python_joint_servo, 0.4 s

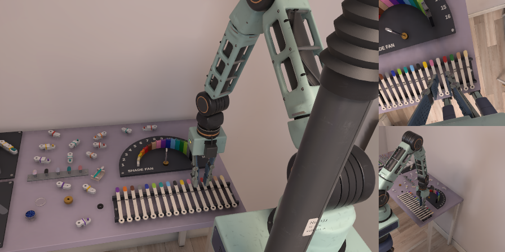R joints -6 43 5 122 -13 16 23, 419 77 846, 0 0 -100, -1 -100 0, 22. Torso joints 437. Base. Camera -345 382 1626, 77 -25 -58, -25 -96 9
arm.servo_j([-0.111, 0.746, 0.093, 2.123, -0.219, 0.283, 0.396])
arm.gripper.move(0.022)
torso.move(0.437)
base.move(0.000, 0.000, 0.000)

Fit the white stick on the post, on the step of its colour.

arm.servo_j([-0.120, 0.782, 0.080, 2.118, -0.222, 0.253, 0.400])
